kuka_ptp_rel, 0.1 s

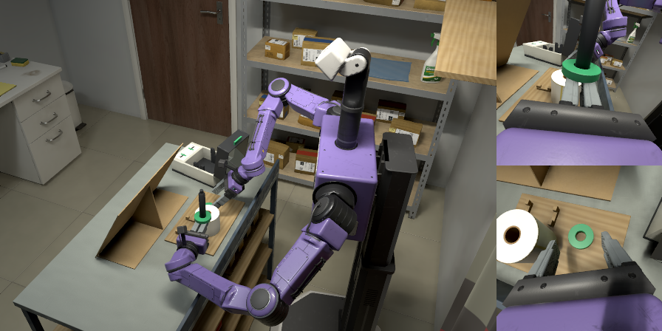R joints 95 43 57 125 7 68 77, 497 -97 69, 66 17 -73, 25 -97 -1, 75. L joints 41 50 119 86 136 77 -126, 490 105 138, -9 -100 -1, -100 9 0, 11. Torso joints 756. Base. Camera 138 1151 1222, 15 -78 -61, -98 -18 0

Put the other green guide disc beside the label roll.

R: PTP_REL {A1 -0.32, A2 -0.29, A3 0.05, A4 -0.67, A5 0.00, A6 -0.39, A7 0.11}
L: GRIP(0.0)
